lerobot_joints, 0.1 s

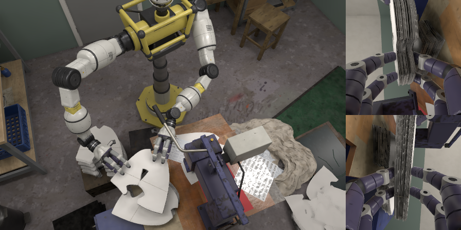R joints -45 130 -27 102 101 68 11, 729 -741 882, 93 33 -17, 15 10 98, 31, tips 30 -26 233, 29 30 233, -29 27 232, -29 -30 232. L joints 58 -16 -76 64 -6 -28 57, 801 -515 881, 63 -75 -18, -9 16 -98, 31, tips 30 28 233, 29 -29 233, -29 -26 233, -29 30 234. Torso joints 562. Camera 1333 -771 2559, -40 27 -88, 56 83 0
{"right_j1.pos": -44.9, "right_j2.pos": 129.8, "right_j3.pos": -27.4, "right_j4.pos": 101.6, "right_j5.pos": 100.7, "right_j6.pos": 67.8, "right_j7.pos": 10.8, "right_grip.pos": 15, "right_thumb_x.pos": 29.7, "right_thumb_y.pos": -26.2, "right_thumb_z.pos": 233.3, "right_index_x.pos": 29.5, "right_index_y.pos": 29.9, "right_index_z.pos": 233.3, "right_middle_x.pos": -29.5, "right_middle_y.pos": 26.7, "right_middle_z.pos": 232.5, "right_ring_x.pos": -29.5, "right_ring_y.pos": -29.5, "right_ring_z.pos": 232.4, "left_j1.pos": 57.5, "left_j2.pos": -15.6, "left_j3.pos": -76.3, "left_j4.pos": 63.9, "left_j5.pos": -6.3, "left_j6.pos": -28.0, "left_j7.pos": 57.5, "left_grip.pos": 15, "left_thumb_x.pos": 29.9, "left_thumb_y.pos": 27.7, "left_thumb_z.pos": 232.9, "left_index_x.pos": 29.5, "left_index_y.pos": -28.8, "left_index_z.pos": 233.4, "left_middle_x.pos": -29.5, "left_middle_y.pos": -25.9, "left_middle_z.pos": 232.7, "left_ring_x.pos": -29.5, "left_ring_y.pos": 30.2, "left_ring_z.pos": 233.7, "t1.pos": 562.2}

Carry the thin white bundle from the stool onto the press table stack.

{"right_j1.pos": -48.4, "right_j2.pos": 128.2, "right_j3.pos": -21.1, "right_j4.pos": 95.4, "right_j5.pos": 97.7, "right_j6.pos": 63.5, "right_j7.pos": 14.0, "right_grip.pos": 8, "right_thumb_x.pos": 29.0, "right_thumb_y.pos": -11.2, "right_thumb_z.pos": 227.5, "right_index_x.pos": 29.5, "right_index_y.pos": 6.6, "right_index_z.pos": 224.2, "right_middle_x.pos": -29.5, "right_middle_y.pos": 6.8, "right_middle_z.pos": 224.6, "right_ring_x.pos": -28.5, "right_ring_y.pos": -7.2, "right_ring_z.pos": 224.7, "left_j1.pos": 57.7, "left_j2.pos": -17.9, "left_j3.pos": -75.0, "left_j4.pos": 57.6, "left_j5.pos": -8.9, "left_j6.pos": -25.9, "left_j7.pos": 58.1, "left_grip.pos": 8, "left_thumb_x.pos": 29.8, "left_thumb_y.pos": 17.5, "left_thumb_z.pos": 229.5, "left_index_x.pos": 29.5, "left_index_y.pos": -1.4, "left_index_z.pos": 221.8, "left_middle_x.pos": -29.5, "left_middle_y.pos": -8.9, "left_middle_z.pos": 226.7, "left_ring_x.pos": -29.5, "left_ring_y.pos": 1.8, "left_ring_z.pos": 222.7, "t1.pos": 561.9}
